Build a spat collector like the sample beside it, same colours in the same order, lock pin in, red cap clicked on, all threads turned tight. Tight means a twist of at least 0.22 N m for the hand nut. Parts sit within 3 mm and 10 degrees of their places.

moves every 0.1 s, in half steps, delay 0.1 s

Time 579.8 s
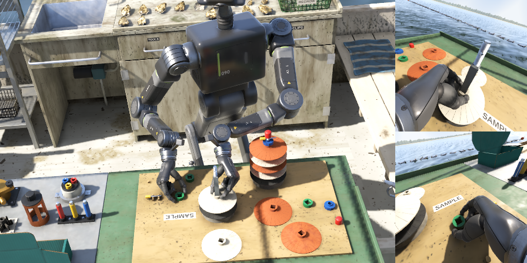C539 R452873619549574453431500428029t516517625i515578625m506544574r490540566l479539560e414851731 L491855601452566442423500564015t516476624i515436626m507455563r490457556l478458551e564819681

Rt499505500 Lt500501500i500499500
Rt499504500i500495500 Lt500502500i500498500
Rt499504500 Li500497500
Rt499504500i500495500 Lt500502500i500497500
Rt499505500i500495500 Lt499508500i499488500m500501504r500502503l500502502
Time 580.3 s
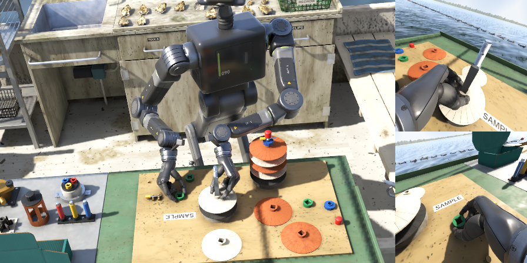C539 R452873619549574453431499428023t516520625i515573625m506544574r490540566l479539560e414851731 L491855601452566442423500564019t517479625i516434626m507455563r490457556l478458551e564819681

Ri500495500 Lt498511500m500501507r500501503l500501503
Rt498505500i499494500 Lt498507500m500502507r500502507l501502506
Rt499502499i500497499 Lt499501500m500500506l500500504
R502504502t499506498i500493498m500500499r500500499l500500499 Lt500497500m500500504r500500504l500501502
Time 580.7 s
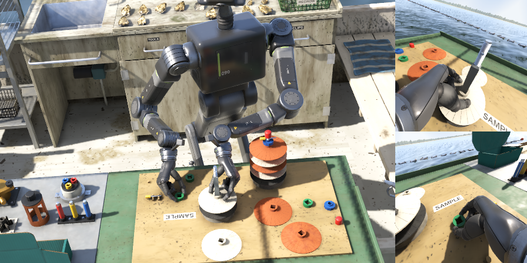C539 R452873619548574453431499428019t517523625i515571626m506544574r490540566l479539560e414851731 L491855600452566442423500564033t515488625i515422626m507457569r490458560l478460554e564819681

Rt499510497i501489497m500500497r500500497l501500497 Lm500499503r500500502l500500502
R502498502t499512497i501488497 L507494507t500498500r500500502
R502486502m500500497r500500497 L518486519
R509468492t500510498m500500497r500500497l501501497 L533470526l500500501
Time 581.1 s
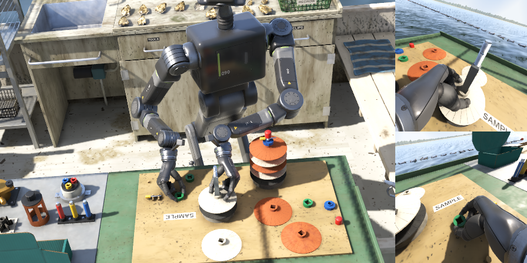C539 R452873619548574453431499428016t516525624i515569625m506544571r490540564l479539558e414851731 L491855601452566442423500564031t515485625i515422626m507456574r490459565l478460558e564819681

R520446478500502500500t501507499i501492499m500500497e498506454 L545450524500498500500r500501501e550482497
R536432463t501504500i500495500m500500497r500500497e507514426 L557432514500496500500e555470492
R546422453m500500497r500501498l500500498e515516404 L569420497500496500500e557462491
R550414452l500501499e524514390 L581414485500494500500l501501501e562458495
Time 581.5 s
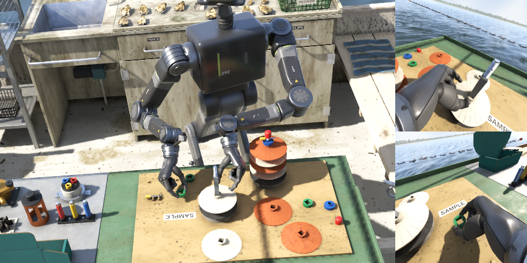C539 R456864615548574453430500428017t516524624i515569626m506544568r490540561l479540555e414852723 L499846605453566442422500563030t515484625i515422626m507456574r490460566l478460559e574816681

R549404454500502500500i501495499m500500499e530508385 L590414479500494500500e565456498
R546400463e533500384 L596426478502494500500e566460506
R543396470500502500500e535490384 L604436477502494500500e567466512
R540396476m500500501 L609452476500494500500e571472519
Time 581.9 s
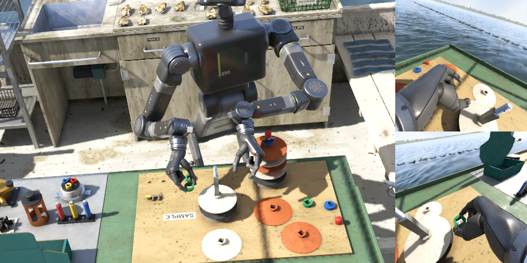C539 R465846606548574452429500429017t516524625i515569626m506544566r490541559l479541554e420854700 L516830602455566440420500560030t515484625i515422626m507456574r490460566l479461560e587808681

R539392483500502500500 L616466477500494500500e572480527
R543396490500502500500t501506499 L616486479500494500500e569488532
R550400495500504500500 L619502482500494500500e566496539
R556420496500504500500 L616524487500494500500e563508543
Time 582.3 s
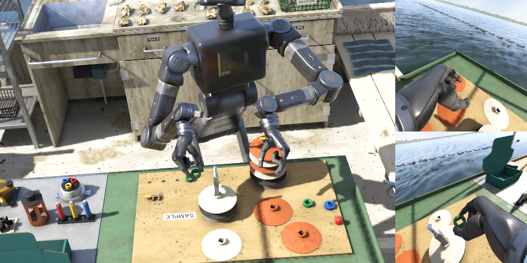C539 R473825602547574452428500430017t516524625i515569626m506544567r490541559l479541554e429849677 L539823597458567439418500557030t515484625i515422626m507456574r490460566l479461560e602804686

R562444497500504500500t500505499 L615542493500494500500e558516548
R560476495 L602560501500494500500e550524548
R550494495500502500500 L589564508e541526547
R532504496 L569564512500496500500e530528539
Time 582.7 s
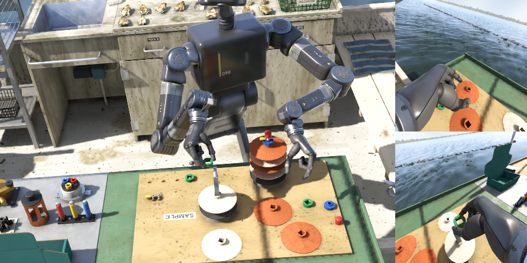C539 R485814601545574451426500432017t516524625i515569626m506544567r490541559l479541554e441843663 L561830595460567437415500553030t515484625i515422626m507456574r490460566l479461560e613806695

R514502499 L547548510e520520529
L526530507
L511512504500498500500
hold
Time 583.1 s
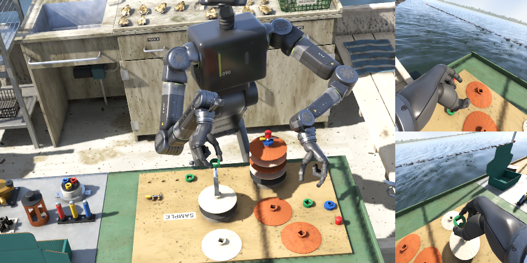C539 R489815600545574451426500433017t516524625i515569626m506544567r490541559l479541554e444843662 L572841596461567437414500552030t515484625i515422626m507456574r490460566l479461560e618810702

hold
hold
hold
L496496503
R499498504
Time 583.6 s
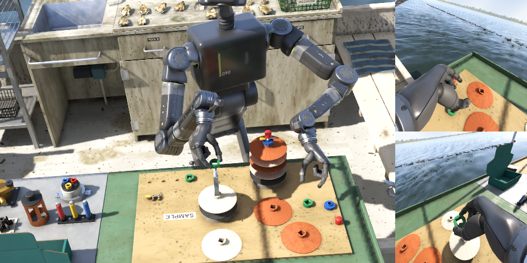C539 R489815600545574451426500433017t516524625i515569626m506544567r490541559l479541554e444843662 L573842596462567436414499551030t515484625i515422626m507456574r490460566l479461560e618811702

L497496505
hold
R500496502
L500498502
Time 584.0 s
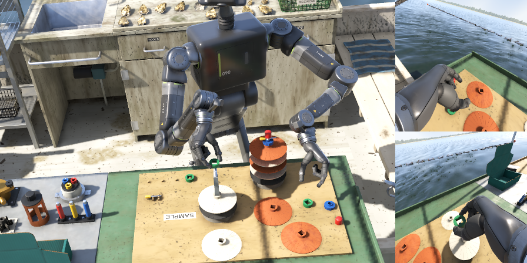C539 R489815600545574451426500433017t516524625i515569626m506544567r490541559l479541554e444843662 L572841597462567436414499551030t515484625i515422626m507456574r490460566l479461560e618811702

R500498502
R502504502498498500500
R502510502498496500500
R501516504
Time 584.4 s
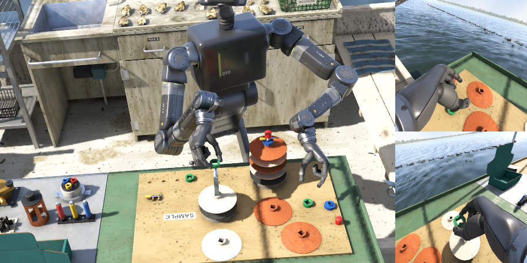C539 R489815600545574451427499432017t516524625i515569626m506544567r490541559l479541554e444843662 L572841596462567436414499551030t515484625i515422626m507456574r490460566l479461560e618811702

R501524504500498500500
R500540502t501505499
R500552502
R498548502
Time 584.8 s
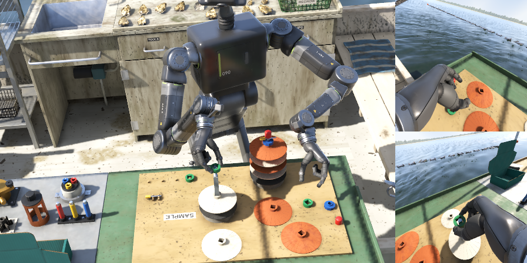C539 R489822600546574451428499431017t516524624i515569626m506544567r490541559l479541554e442846666 L572841597462567436414499551030t515484625i515422626m507456574r490460566l479461560e618811702

R498538502
R500534502
R500538502
R500556502t501506499i500494498e478516537
